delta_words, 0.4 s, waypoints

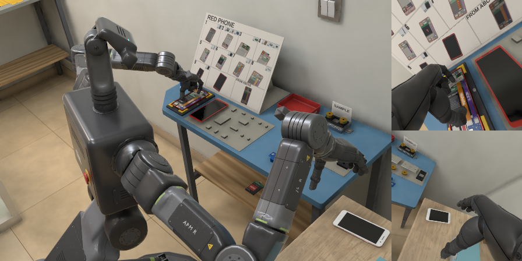R 238 746 756, 0 100 0, 89 0 46, 96, tips 15 -12 123, 21 106 124, 4 106 125, -13 107 122, -28 104 102. L -129 968 1503, -3 100 -2, -69 -3 -73, 40, tips 15 -9 115, 15 -85 116, 6 -43 74, -10 -40 66, -21 -39 59. Base. Camera 993, -7 60 79, 99 12 0

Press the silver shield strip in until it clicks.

R right 0 L right 3 near 4 tipaway 0 close 1t500500500i500501500m500500500r500500500l500500501 B500500500
